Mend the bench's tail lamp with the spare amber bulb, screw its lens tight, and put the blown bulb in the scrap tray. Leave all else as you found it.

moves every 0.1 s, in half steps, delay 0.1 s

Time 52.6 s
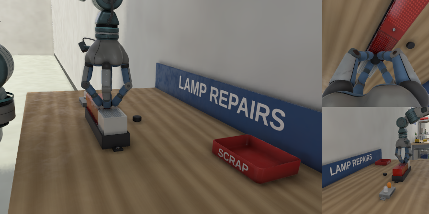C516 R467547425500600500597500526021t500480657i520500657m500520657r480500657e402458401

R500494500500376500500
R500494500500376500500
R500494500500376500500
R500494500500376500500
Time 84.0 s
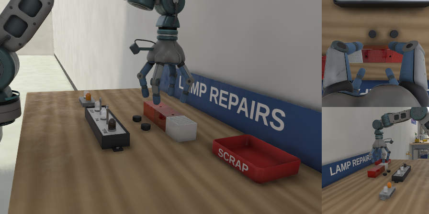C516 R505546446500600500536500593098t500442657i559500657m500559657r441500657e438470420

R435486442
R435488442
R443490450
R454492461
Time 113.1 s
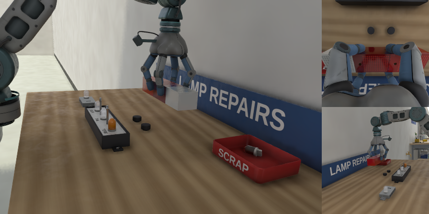C516 R506539448500600500536499593081t500450657i550500657m500550658r449500657e439471420

R417480471
R412492469
R407498467
R404498466
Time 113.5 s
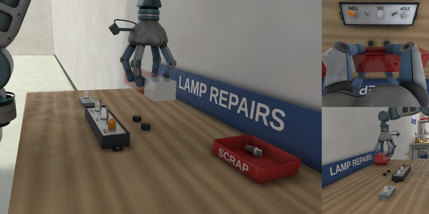C516 R489534443501600500536499593081t500450657i550500657m500550658r449500657e424463412

R407500467
R415504472
R427510476
R448524483
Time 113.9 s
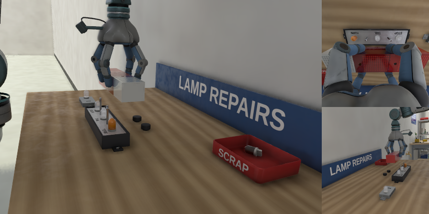C516 R470534436501600500536499593081t500450657i550500657m500550658r449500657e407458402

R472544490
R490560496
R496564500
R497552499
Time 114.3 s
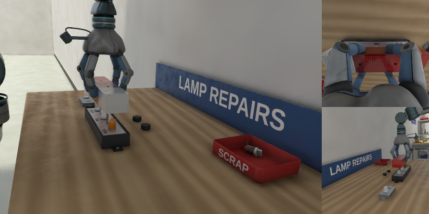C516 R463542434500600500536500593081t500450657i550500657m500550658r449500657e403458399

R500536500
R500520500
hold
hold
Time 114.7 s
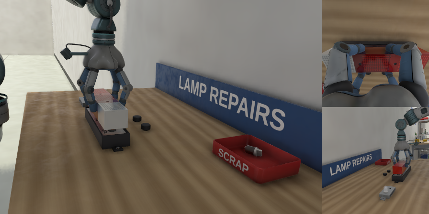C516 R463551434500600500536500593081t500450657i550500657m500550658r449500657e405458400

hold
R500504500500502500500
R500510500
R500514500
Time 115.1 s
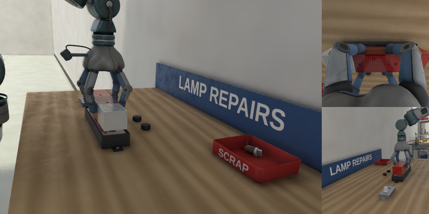C516 R463552434500600500536500593081t500450657i550500657m500550658r449500657e405458400

R500512500
R500510500
R500508500
hold
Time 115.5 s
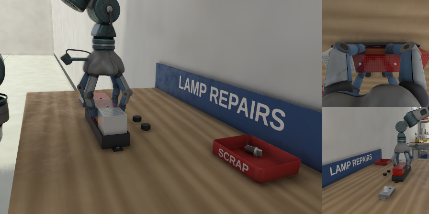C516 R463554434500600500536500593081t500450657i550500657m500550658r449500657e406458401

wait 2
R500500500t500507499i488500498m500488498r512500498
Rt500499500i499500500m500499500r499500500
Rt500498500i502500500m500502500r498500500
Rt500496500i504500500m500504500r496500500
Rt500494500i506500500m500507500r494500500
Rt500493501i507500500m500507500r494500500
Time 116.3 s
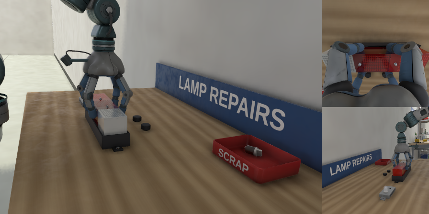C516 R463555434500600500536500593088t500446657i554500657m500553658r446500657e406458401

Rt500496501i505500500m500505500
Ri502500500m500501500r498500500
R500490500t500501500
R500470500i499500500
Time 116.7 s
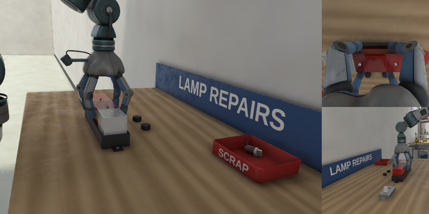C516 R463555434500600500536500593098t500441658i559500657m500559658r442500657e406458401

R500452500
R501440502e488498486
R508446510
R522464521
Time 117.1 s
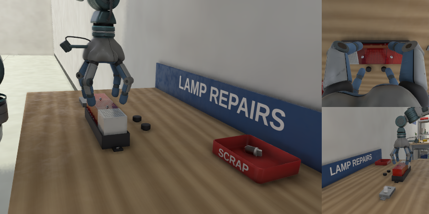C516 R463544434500600500536500593097t500442658i558500657m500558658r442500657e404458399

R541484542
R559496560
R570502571
R571510573
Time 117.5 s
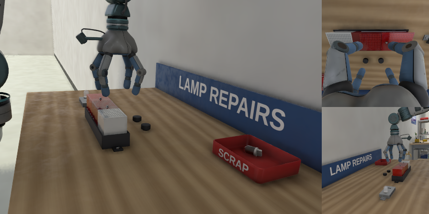C516 R470541442500600500536500593097t500442658i558500657m500558658r442500657e411459405

R560526562
R542548545
R526556526
R512546513
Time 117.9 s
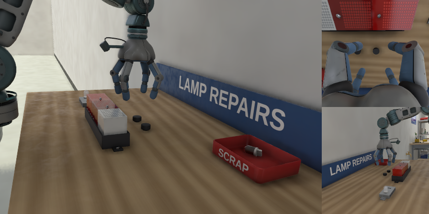C516 R483548455499600500536500593097t500442658i558500657m500558658r442500657e424463417

R503528503
R500514500
R499508498500498500500
hold
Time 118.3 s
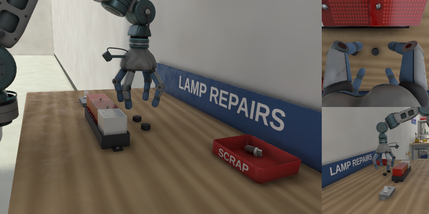C516 R484553456500600500536500593097t500442658i558500657m500558658r442500657e427464419

hold
hold
R500516500t500512500i488500500m500488500r512500500
R500534500
R500548500t500512500i488500500m500488500r512500500
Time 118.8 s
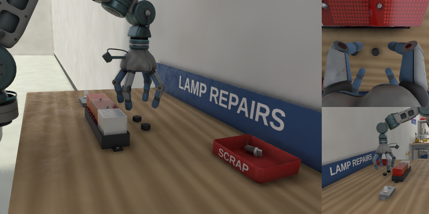C516 R484555456500600500536500593094t500444658i557500658m500557658r443500657e427465419

R499550498i495500500m500494500r505500500
R497540499t500504500i495500500m500495500r505500500
R500526500t500505499i492500498m500492498r507500499
R500514500t500517495i474500492m500474492r526500493
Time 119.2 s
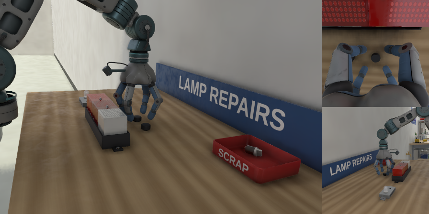C516 R484564456500600500536500593070t500456658i546500658m500545658r454500657e430467421

R500508500t500506499i491500498m500490498r509500498
R500504500t500496501i505500501m500505501r496500501
Ri513500504
hold
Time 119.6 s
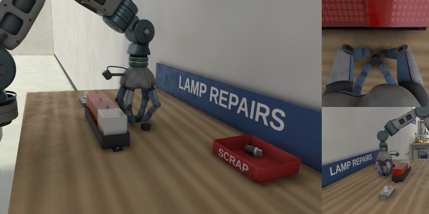C516 R484566456500600500536500593049t500464656i532500655m500532655r467500655e431467421

hold
hold
Rt500505500i495500500m500496500r504500500
Ri495500500
Ri495500500
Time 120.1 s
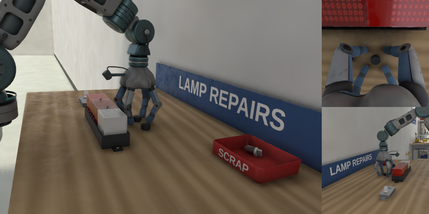C516 R484566456500600500536500593065t500458657i541500657m500542657r458500657e431467421

Rt500505500i495500500m500496500r504500500
Rt500505500i495500500m500496500r504500500
Ri495500500r504500500
Rt500505500i495500500m500496500r504500500
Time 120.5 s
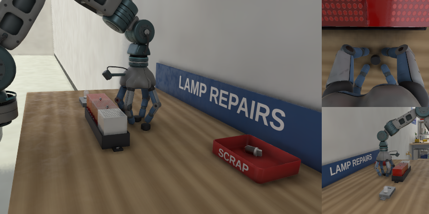C516 R484566456500600500536500593052t500465657i535500657m500537657r463500657e431467421

Rt500505500i495500500m500496500r504500500
Rt500505500i495500500r504500500
Rt500505500i495500500m500496500r504500500
Rt500505500i495500500m500496500r504500500
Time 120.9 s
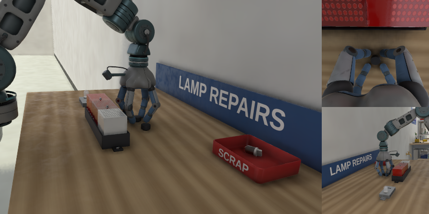C516 R484566456500600500536500593042t500471657i529500657m500532657r468500657e431467421

Rt500505500i495500500r504500500
Rt500505500i495500500m500496500r504500500
Rt500505500i495500500m500496500r504500500
Rt500505500i495500500r504500500
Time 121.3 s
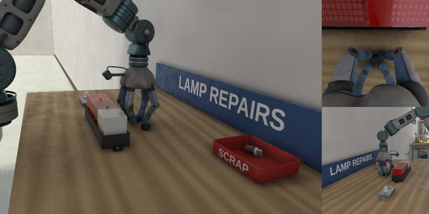C516 R484566456500600500536500593033t500477657i524500657m500528657r472500657e431467421

Rt500505500i495500500m500496500r504500500
Rt500505500i495500500m500496500r498500500
Rt500500499i499500500m500499500
Rt500507496i489500494m500490495r511500495
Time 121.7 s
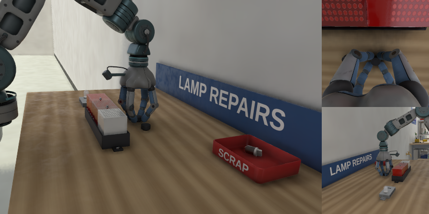C516 R484566456500600500536500593024t500482658i519500658m500525658r475500657e431467421

Rt500513492i479500488m500480489r522500490
Rt500514493m500479489r522500490
Rt500512494m500480490r519500491
R500490500500496500500t500512494r520500491
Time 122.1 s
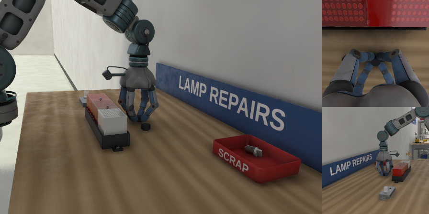C516 R484566456500600500536500593021t500484656i517500656m500524656r477500656e431467421

R500472500500488500500i481500489m500479490r520500490
R500448500500464500500i480500489r521500490
R500428500500430500500t500513493i480500488m500478489
R495416498500406500500t500514493i478500487m500476488r523500488
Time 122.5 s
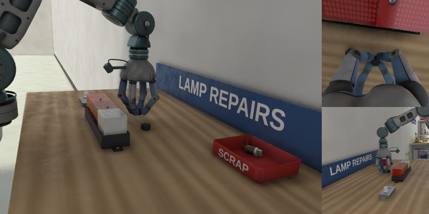C516 R484559456500600500518500598021t500484656i517500656m500524657r477500656e429466420

R487416495500396500500t500516492i475500485m500474486r526500486
R475428491500392500500t500517491i474500484m500472484r528500485
R459446484500390500500
R441466477500390500500t500516491
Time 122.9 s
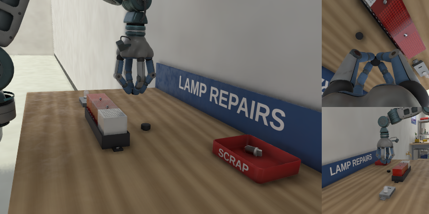C516 R481543454500600501446500584020t500484656i516500656m500524656r477500656e423463416

R425482470500392500500
R422492467500398500500
R428498471498408501500
R441508477498420501500
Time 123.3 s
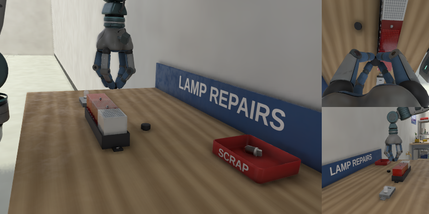C516 R466539448501600501403500524020t500484656i516500656m500524656r477500656e411459406

R456520483499430503500
R475524491501444502500
R491524495500460500500
R497518499500476500500
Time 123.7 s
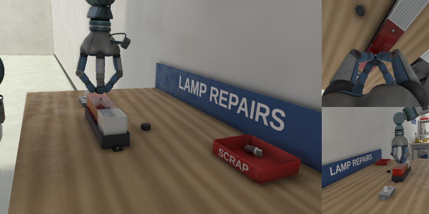C516 R458542445500600500402500482020t500484656i516500656m500524656r477500656e405458400

hold
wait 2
Ri475501485r528501484
R502500499500502500500
R506502498500508500500
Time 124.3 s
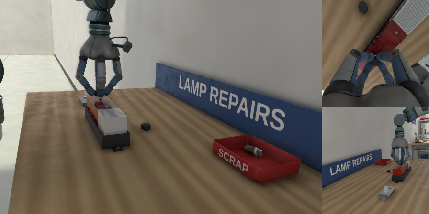C516 R458545445500600500404500471020t500484656i516500656m500524656r477500656e405458400

R509504496500518500500i475501485r528501484
R507506495500530500500i475501485r528501484
R501508497500546500500t500515492i475501485r528501484
R497506497500574500500i475501485r528501484
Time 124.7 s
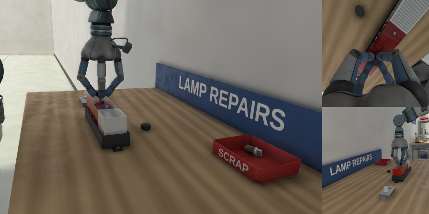C516 R459546445500600500401500483020t500484656i516500656m500524656r477500656e406458401

R497502497500600500500i476501485m500471483r529501483e500502494
R495502498500614500500i476501485r529501483
R495502498500618500500i476501485r529501483
R496502500500618500500i476502485r529501483
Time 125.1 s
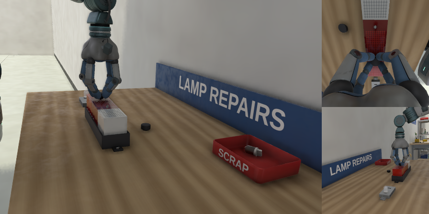C516 R458546444500600500411500546020t500485656i516500656m500524656r477500657e406459400

R494502500501618502500i476502485r529502483
R494502502501618502500i476502485r529502483
R494502502501618502500i476502485r529502483
R495502504498618501500i476502486r529502483
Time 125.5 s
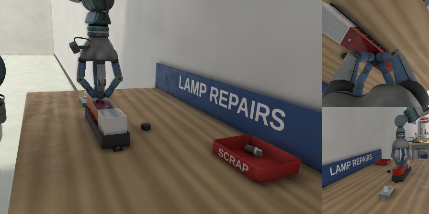C516 R457546444500600500476500597020t500485656i516500656m500524656r477500657e404458400

R498502505498618501500i476502486r529502483
R498502505500618500500i476502486r529502483
R500502504502618499500i476502486r529502483
R500502506500616500500i476502486r529502483
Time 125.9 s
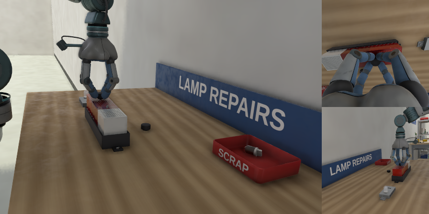C516 R456546445500600500557500582020t500485656i516500656m500524656r477500657e403458402

R502502506501616502500t500514493i476502486r529502483e505500507
R504502505501618502500i476502486r529502483
R504502505500618500500i476502486r530502483
R503502503500618500500i476502485r529502482
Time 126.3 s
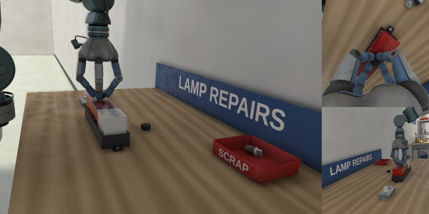C516 R456546446500600500599500512020t500484656i516500656m500524656r477500657e404458403

R505502502500618500500i476502485r530502482
R507502501500618500500i476503485r530502482
R506502500500618500500i476503485r530502482e499500509
R506502498499618498500i477503486r530503482
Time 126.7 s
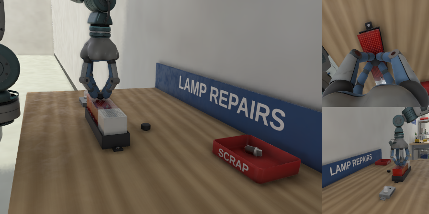C516 R457546447499600500575500434020t500484656i516500656m500524656r477500657e403458406

R506502498500618500500i477503486m500471482r530503482
R505500496500618500500i477503486r530503482
R505498496500616500500i477503486r530503482
R502496495500616500500i477503486r530503482e492500507
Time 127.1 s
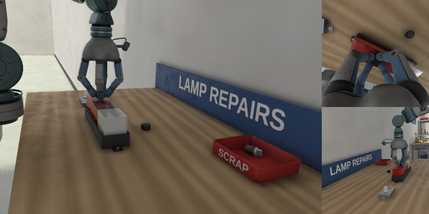C516 R458546446500600500500500400020t500484656i516500656m500524656r477500657e402458408

R502494495500610500500i477503486r530503482
R500494496500570500500i477503486r530503482
R499494498497528499500i477503486r530503482
Ri477503486r530503482
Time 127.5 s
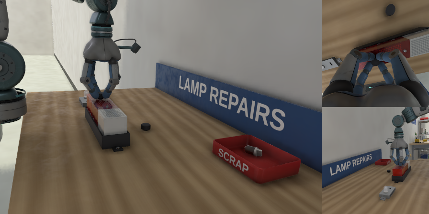C516 R459546446500600501434500425020t500484656i516500656m500524656r477500657e400458410

R500494500500500500500i477503486r530503482
Rt500514493i477503486r530503481
Ri477503486r530503481
Ri477503486m500470482r530503481
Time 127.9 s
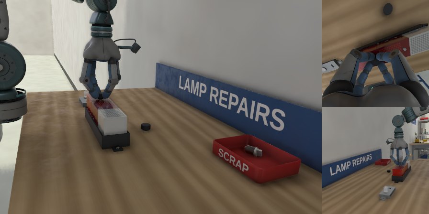C516 R459546446500600500433500426020t500484656i516500656m500524656r477500657e400458410

R500496500t500507497i488502494m500484493r516502492
R500498500500498500500t500500499i499500500m500500499r500500501
R500500500500488500500t500498500i502500500m500502500r498500500
R500500500500474500500t500496500i504500500m500504500r496500500
R499502498498448501500t500486500i513500500m500510500r490500499
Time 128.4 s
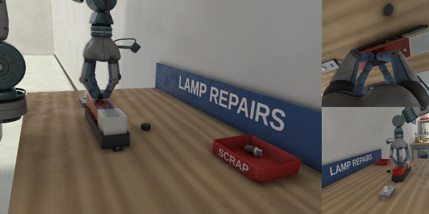C516 R459546446500600500435500424024t500483656i517500657m500526657r475500658e400458410

R499502498498414501500t500483500i516500500m500514500r486500499
R499500498500390500500t500487500m500508500r490500500
R498500501501382502500t500494501m500501501r498500501
R498500501500382500500t500499501i503500501r503500501
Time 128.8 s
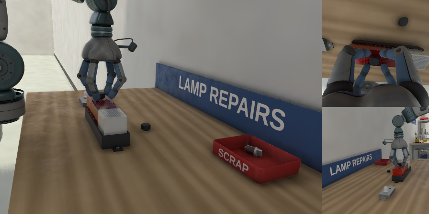C516 R459546445500600500485500401051t500467656i531500657m500537657r463500657e401458408

R500500500500382500500
R499500498500382500500
R497500499500380500500e511500485
R498500501500380500500
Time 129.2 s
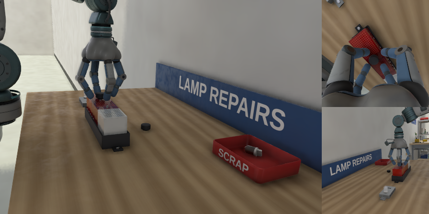C516 R459546445500600500565500424049t500466657i534500658m500534658r466500658e403458406

R499500498500382500500
R500500500500382500500
R500500500500382500500
R498500501500382500500
